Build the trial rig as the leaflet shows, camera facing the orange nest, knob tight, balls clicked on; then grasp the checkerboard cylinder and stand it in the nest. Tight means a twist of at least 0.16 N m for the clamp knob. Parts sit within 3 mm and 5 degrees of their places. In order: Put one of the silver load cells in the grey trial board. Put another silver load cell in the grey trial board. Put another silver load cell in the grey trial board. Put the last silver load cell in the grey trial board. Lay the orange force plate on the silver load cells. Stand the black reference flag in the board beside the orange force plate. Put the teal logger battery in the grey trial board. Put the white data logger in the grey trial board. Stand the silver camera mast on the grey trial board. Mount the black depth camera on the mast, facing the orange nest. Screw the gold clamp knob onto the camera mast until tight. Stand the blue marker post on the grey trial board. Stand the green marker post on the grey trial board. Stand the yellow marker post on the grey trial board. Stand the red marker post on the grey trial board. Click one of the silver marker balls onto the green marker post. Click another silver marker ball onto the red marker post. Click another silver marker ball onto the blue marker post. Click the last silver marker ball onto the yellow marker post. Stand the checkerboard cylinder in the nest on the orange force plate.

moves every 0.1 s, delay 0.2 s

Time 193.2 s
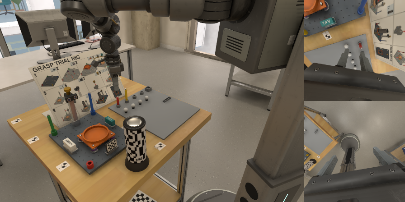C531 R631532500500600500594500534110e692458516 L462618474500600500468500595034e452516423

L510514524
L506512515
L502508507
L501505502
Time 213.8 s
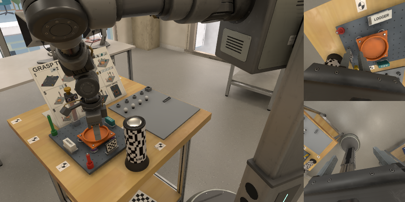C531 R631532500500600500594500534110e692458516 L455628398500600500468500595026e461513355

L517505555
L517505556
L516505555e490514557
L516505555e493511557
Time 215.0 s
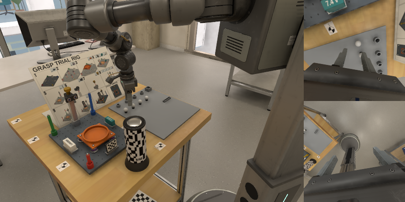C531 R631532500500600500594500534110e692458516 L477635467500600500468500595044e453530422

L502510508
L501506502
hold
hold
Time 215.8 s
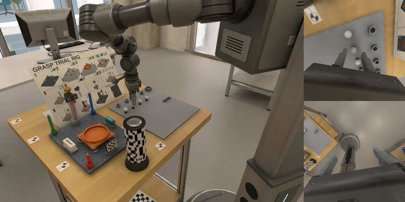C531 R631532500500600500594500534110e692458516 L480641476500600500468500595044e457535432

L500514499e503505504
L500510500
L500505500
hold
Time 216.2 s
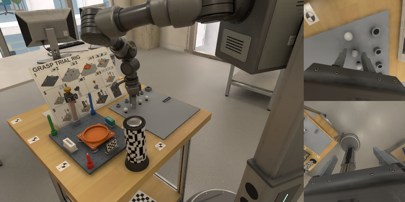C531 R631532500500600500594500534110e692458516 L479646475500600500468500595044e458538433

hold
L500500500500500500460
L500500500500500500460
L500500500500500500460
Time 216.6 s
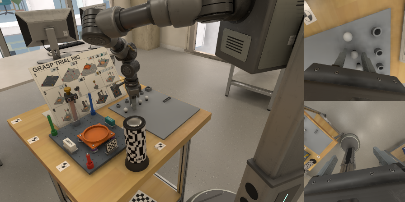C531 R631532500500600500594500534110e692458516 L479648475500600500468500595043e459538433

L500500500500500500472
hold
hold
hold
hold
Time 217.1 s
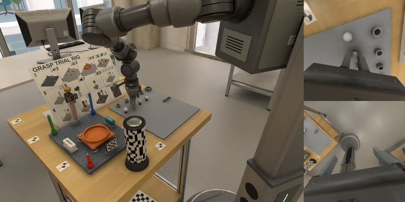C531 R631532500500600500594500534110e692458516 L479648475500600500468500595020e459538433

L500493500
L500486500
L500483500
L501485499
L501490500
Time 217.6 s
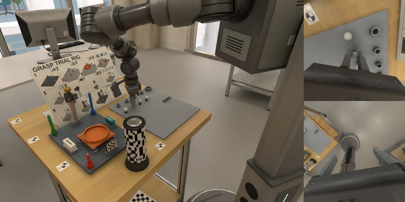C531 R631532500500600500594500534110e692458516 L479644475500600500468499595020e458537433

L500494500
L500497500
hold
hold
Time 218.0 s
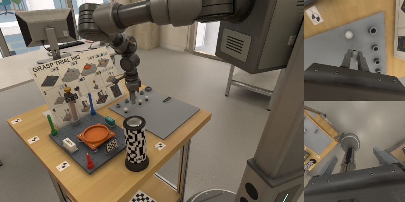C531 R631532500500600500594500534110e692458516 L480640475500600500468500595020e457534432

hold
L499493498
L497484494
L489477484
L482474472
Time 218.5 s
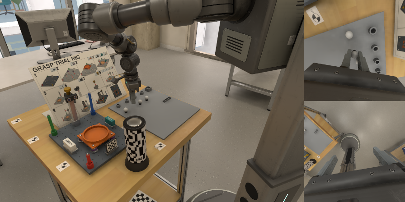C531 R631532500500600500594500534110e692458516 L479639475500600500468500595020e457534431

L475477461
L471482456
L469487455
L468488455
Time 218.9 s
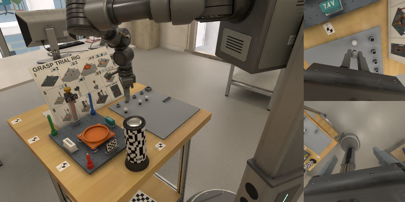C531 R631532500500600500594500534110e692458516 L472629464500600500468499595020e452527417

L466488456
L466488458
L465488458
L462488459
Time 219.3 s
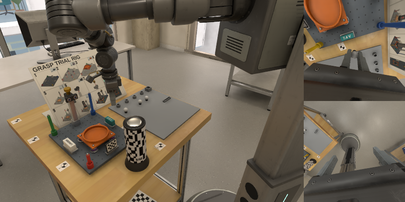C531 R631532500500600500594500534110e692458516 L457623443500600500468500595020e450521390

L461489462
L459488464
L456488467
L453488471
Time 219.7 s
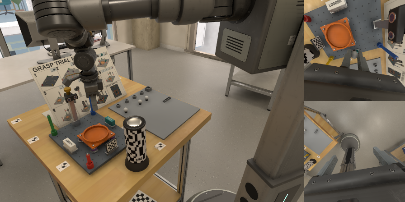C531 R631532500500600500594500534110e692458516 L443619429500600500468500595020e452519377

L450488478
L448489486
L447491498
L450494508e489504544
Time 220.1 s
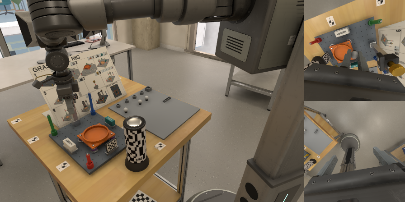C531 R631532500500600500594500534110e692458516 L423614416500600501468500595020e454517372

L458501516e490505552
L470507519
L482512514
L493515507
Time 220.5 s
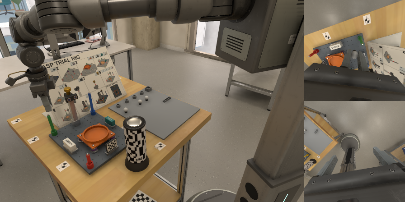C531 R631532500500600500594500534110e692458516 L403612418501600501468500595020e450519388

L498513502
L500507500
hold
hold
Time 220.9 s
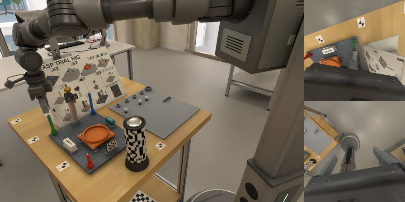C531 R631532500500600500594500534110e692458516 L398617422500600500468500595020e450523399

hold
hold
L501503500
L501507500
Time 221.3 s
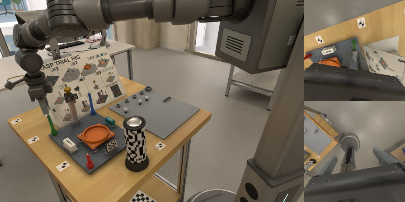C531 R631532500500600500594500534110e692458516 L398618422500600500468500595020e450523399

L500509500
L500509500
L500507500
hold
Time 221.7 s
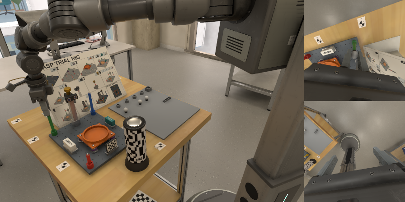C531 R631532500500600500594500534110e692458516 L398620422500600500468500595020e450524400

L500504501
hold
hold
L500500500
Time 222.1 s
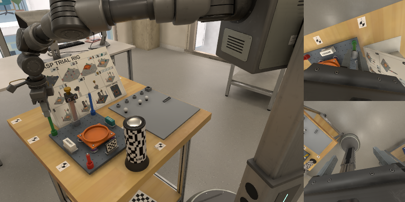C531 R631532500499600500594500534110e692458516 L398621422499600500468500595020e450525400

L500496500
L500494500
L501494500
hold
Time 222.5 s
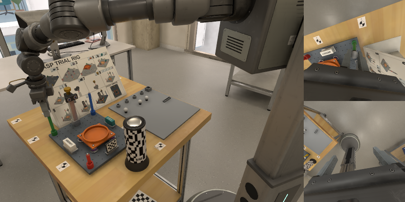C531 R631532500500600500594500534110e692458516 L398620422500600500468500595020e450524399

hold
hold
hold
L500503500
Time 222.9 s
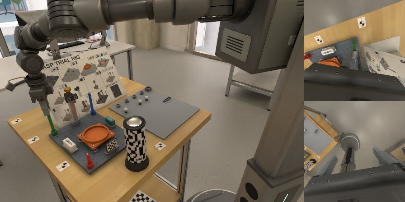C531 R631532500500600500594500534110e692458516 L398619422500600500468500595020e450524399

L500506500
L500506500
L500504501
hold
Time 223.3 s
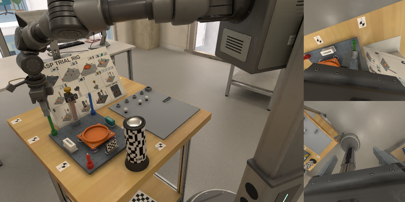C531 R631532500500600500594500534110e692458516 L398620422500600500468500595020e450524399

L500502500500500500515
L500502500500500500513
hold
L500501500
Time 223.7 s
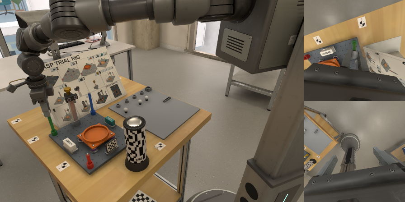C531 R631532500499600500594500534110e692458516 L398621422499600500468500595020e450525400

hold
hold
hold
hold
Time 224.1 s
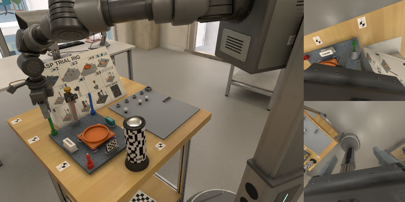C531 R631532500500600500594500534110e692458516 L398622422500600500468500595033e450525400

hold
L500492500
L501483500
L503476498
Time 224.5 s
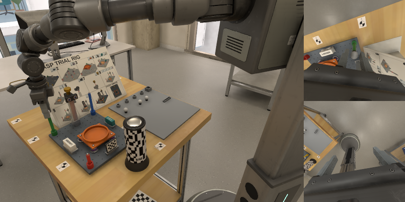C531 R631532500500600500594500534110e692458516 L398621422500600500468500595033e450525400

L507475494
L516480487
L527489481500500499511
L540499481
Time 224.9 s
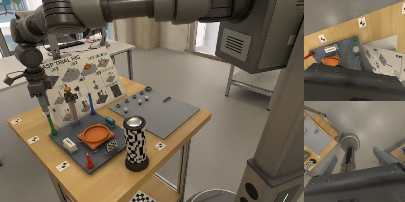C531 R631532500500600500594500534110e692458516 L400612421499600500468500595033e450520394

L548507487
L553511499
L552513512
L550514523
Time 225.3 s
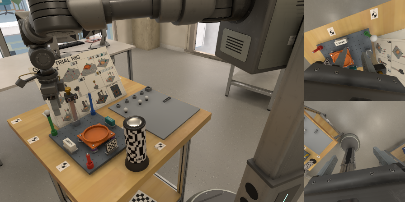C531 R631532500500600500594500534110e692458516 L417612414500600500468500595044e453517375

L546515530
L543515534
L540515537
L538514539e491506536
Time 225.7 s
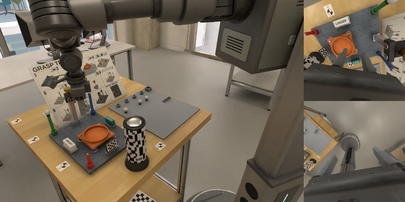C531 R631532500500600500594500534110e692458516 L437618424500600500468500595044e453518373

L536513541e493507541
L534513544e494507547
L533515544500500500500
L530515545
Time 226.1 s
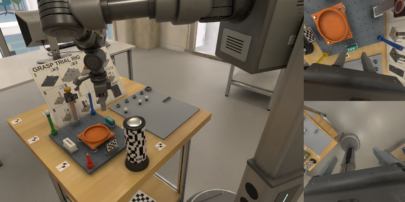C531 R631532500500600500594500534110e692458516 L455625442500600500468500595044e450521392

L529517542
L525520537
L520522531
L513522522
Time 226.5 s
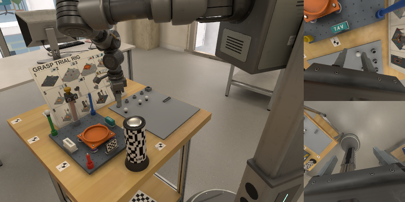C531 R631532500500600500594500534110e692458516 L467632460500600500468500595044e451527413

L507519512
L503513504
L501507500
hold
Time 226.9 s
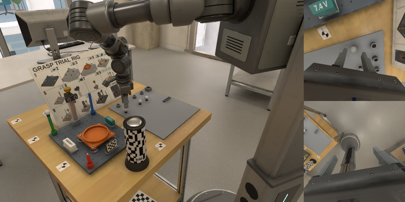C531 R631532500500600500594500534110e692458516 L471640466500600500468500595044e454532422

hold
hold
hold
L500506499
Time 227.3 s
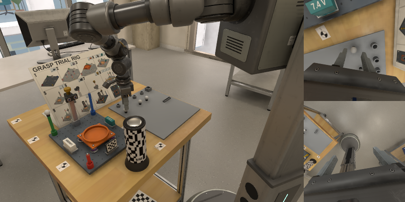C531 R631532500500600500594500534110e692458516 L471641466500600500468500595044e454533422

L500512498
L500515498
L500514499e502504504
L500510499
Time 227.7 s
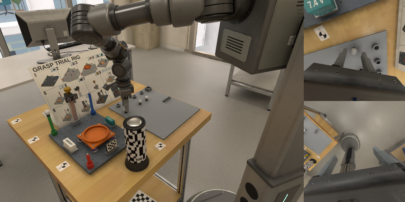C531 R631532500500600500594500534110e692458516 L471644466500600500468500595044e454534422

L500504500
L500501500
hold
L500500500500500500460
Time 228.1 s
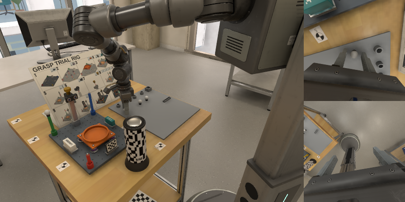C531 R631532500500600500594500534110e692458516 L471648465500600500468500595044e455536424

L500500500500500500460
L501500500500500500460
L501500500500500500460
hold
hold
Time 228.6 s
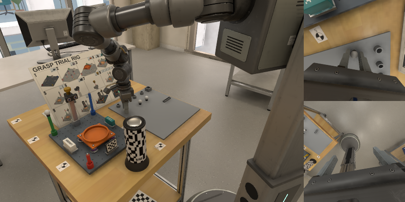C531 R631532500500600500594500534110e692458516 L471648465500600500468500595021e455536424

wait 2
L500493500
L500487500
L500483500
L500485500
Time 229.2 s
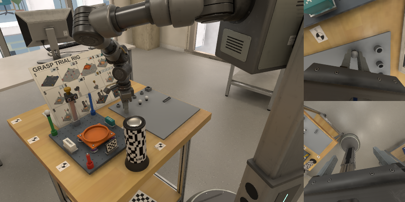C531 R631532500500600500594500534110e692458516 L471647465500600500468500595020e455535423

L499489500
L500494500
hold
hold
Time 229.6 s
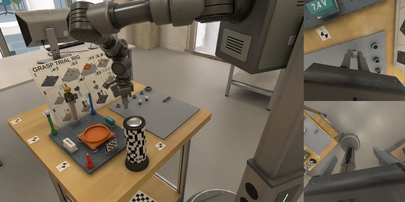C531 R631532500500600500594500534110e692458516 L471641466500600500468500595020e454532422

hold
L499494494
L497489487
L493485472
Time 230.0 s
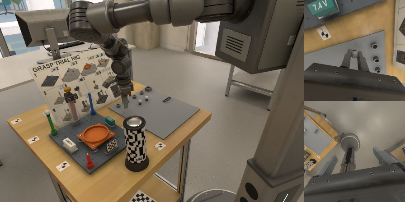C531 R631532500500600500594500534110e692458516 L471640465500600500468500595020e454532422

L490485459
L488487449
L488489447
L487490446
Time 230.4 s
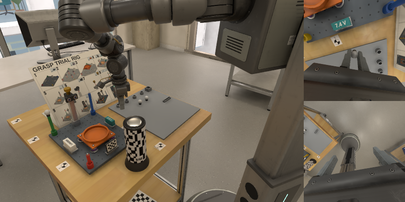C531 R631532500500600500594500534110e692458516 L468634452500600500468500595020e451528410

L487490446
L488491447
L488490446
L488490446
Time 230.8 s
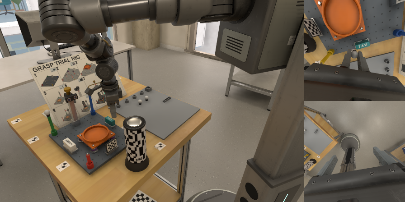C531 R631532500500600500594500534110e692458516 L462630430500600500468500595020e451523386

L487490446
Re499500500 L487490447e522488450
L487491446
L488492448
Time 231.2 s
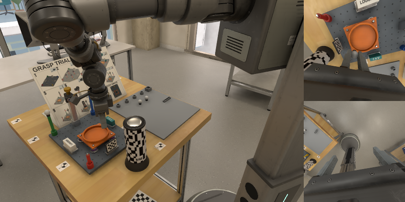C531 R631532500500600500594500534110e692458516 L456625404500600500468500595020e459515358

L488494449
L489498457
L492503466e513496483
L495508479e507503491
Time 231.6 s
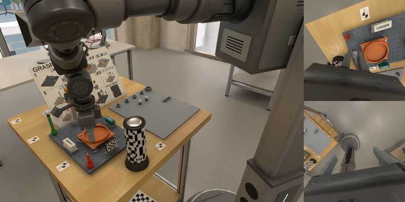C531 R631532500500600500594500534110e692458516 L451623385500600500468500595020e466511346

L497512491e501504498
L499510497e498503502
L499506500e497501503
hold
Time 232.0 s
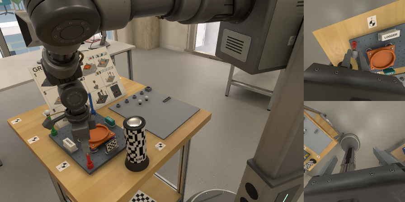C531 R631532500500600500594500534110e692458516 L449627378500600500468500595020e470511341

hold
hold
L501503500
L501506499
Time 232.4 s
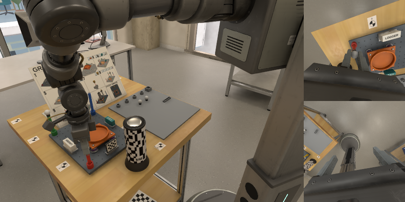C531 R631532500500600500594500534110e692458516 L449628378500600500468500595020e469511342

L500508499
L499508500
L500507500
L501504500
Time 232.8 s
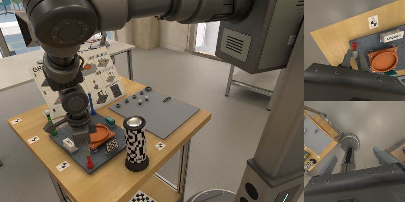C531 R631532500500600500594500534110e692458516 L449630377500600500468500595020e468512343

L500504500
hold
hold
L500500500
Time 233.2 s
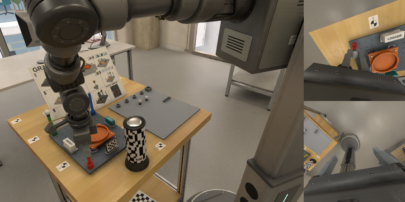C531 R631532500499600500594500534110e692458516 L449631378499600500468500595020e468513344

L500496500
L500494500
L501494500
hold
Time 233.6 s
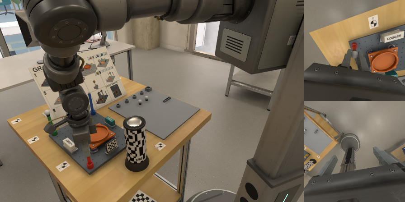C531 R630532500500600500594500534110e692458516 L449630377500600500468500595020e468512344

hold
hold
hold
L500503500
